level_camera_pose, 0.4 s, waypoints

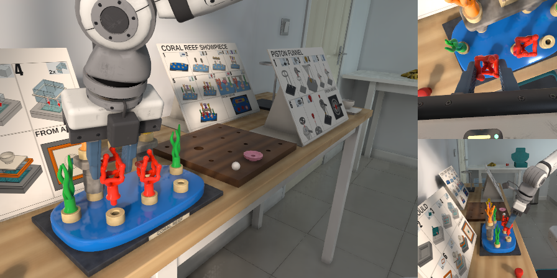R -133 188 392, -20 92 32, 84 0 54, 34. Base. Camera 1161, 1 34 94, 100 -4 0
R467547348480592532584500554034 B500500500

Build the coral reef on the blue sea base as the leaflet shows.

R467549348479592532584500554000
